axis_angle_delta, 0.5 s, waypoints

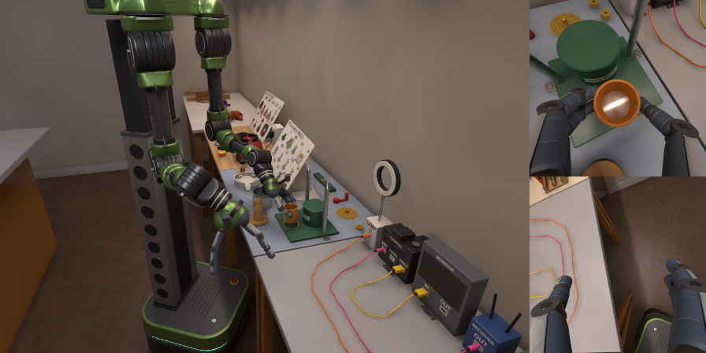R 460 -519 200, 36 -36 -86, -89 -42 -19, 126, tips 0 -75 146, 12 74 147, -12 74 147. L 488 -54 82, 63 3 -78, 4 -100 0, 48, tips 0 32 145, 12 -32 146, -12 -33 147. Base. Camera 702 -1132 745, -26 87 -43, 96 28 0

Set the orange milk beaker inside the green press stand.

right position: 0.0 0.0 0.0; rotation: -0.40 -0.91 -0.02 0.1
left position: 0.2 0.1 -2.3; rotation: 0.27 0.96 0.00 2.6; gripper: 3.3; thumb: 0.0 -1.6 -0.4; index: 0.0 1.3 -0.3; middle: 0.0 1.4 -0.3
base: 0.0 0.0 0.0
